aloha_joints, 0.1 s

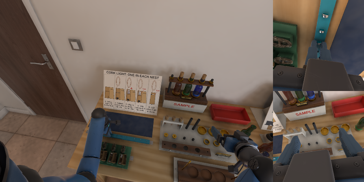R joints 31 -12 145 25 -83 -22, 452 -328 303, 82 0 -57, 0 -100 0, 94. L joints 10 6 91 5 -98 81, 470 267 27, 0 -9 -100, 100 0 0, 11. Torso joints 742. Base. Camera 108 14 866, 67 12 -73, 18 -98 0
[0.182, 0.107, 1.584, 0.090, -1.703, 1.405, 0.11, 0.535, -0.203, 2.526, 0.434, -1.448, -0.383, 1.00, 0.742, 0.000, 0.000, 0.000]

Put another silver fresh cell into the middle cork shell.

[0.182, 0.108, 1.594, 0.090, -1.713, 1.406, 0.10, 0.535, -0.202, 2.526, 0.434, -1.448, -0.383, 1.00, 0.742, 0.000, 0.000, 0.000]
